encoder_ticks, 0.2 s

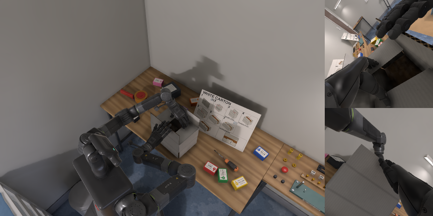R joints 77 0 -107 113 -11 -104 101, 422 129 1003, 71 14 -69, 67 14 73, 30, tips 56 104 74, 27 144 96, 4 153 102, -18 145 97, -41 124 83. L joints 64 24 -37 68 77 -89 -58, 577 149 990, 11 1 -99, -10 99 0, 96, tips 15 16 120, 21 -105 124, 4 -107 125, -13 -106 121, -28 -103 103. Torso joints 324. Base. Camera -23 -523 2273, 36 51 -78, 79 -61 -3
2920,2048,835,3333,1921,868,3195,30,56,104,74,27,144,96,4,153,102,-18,145,97,-41,124,83,2771,2324,1632,2824,2927,1035,1393,96,15,16,120,21,-105,124,4,-107,125,-13,-106,121,-28,-103,103,324,0,0,2048

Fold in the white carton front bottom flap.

2917,2059,830,3286,1921,925,3210,30,56,104,74,26,143,97,4,154,101,-17,145,97,-40,122,86,2770,2324,1632,2818,2928,1034,1387,96,15,17,120,21,-106,124,5,-109,125,-13,-106,121,-28,-104,102,324,0,0,2048
